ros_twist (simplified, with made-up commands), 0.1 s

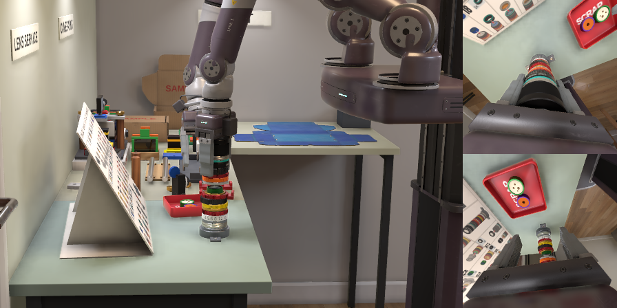R 417 -172 134, -1 49 -87, -100 0 0, 77. L 416 -4 155, 1 0 -100, -65 -76 0, 59. Base. Camera 672 1644 542, -17 -96 -21, -99 17 2

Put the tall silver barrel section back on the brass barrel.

right_twist: {linear: {x: 0.000, y: 0.000, z: 0.000}, angular: {x: 0.00, y: 0.00, z: 0.00}}
right_gripper: {position: 0.077}
left_twist: {linear: {x: 0.003, y: 0.000, z: -0.040}, angular: {x: -0.04, y: -0.04, z: 0.07}}
left_gripper: {position: 0.049}
cmd_vel: {linear: {x: 0.000, y: 0.000}, angular: {z: 0.00}}
